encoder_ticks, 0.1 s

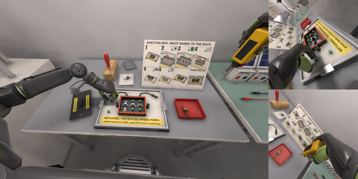R joints 119 70 -78 90 99 -92 5, 455 -379 331, 0 0 -100, 94 34 0, 36, tips 17 21 124, 21 72 126, 4 72 125, -13 67 121, -28 67 109. L joints 73 58 -79 107 109 -61 -49, 419 165 27, 1 -3 -100, -2 100 -3, 17, tips 15 -32 124, 23 -62 125, 6 -64 124, -10 -40 65, -21 -39 59. Torso joints 394. Base. Head 4 48. Camera 101 4 480, 66 4 -75, 7 -100 0
3407,2839,1162,3075,3175,996,2106,36,17,21,124,21,72,126,4,72,125,-13,67,121,-28,67,109,2884,2713,1153,3261,3287,1349,1492,17,15,-32,124,23,-62,125,6,-64,124,-10,-40,65,-21,-39,59,394,0,0,2048,2091,2598

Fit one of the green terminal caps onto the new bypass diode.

3408,2838,1162,3074,3175,994,2107,21,18,55,112,21,52,120,4,61,122,-12,62,120,-28,67,109,2873,2711,1150,3259,3280,1359,1487,18,15,-29,125,23,-64,126,6,-66,125,-10,-40,66,-21,-39,60,394,0,0,2048,2092,2598
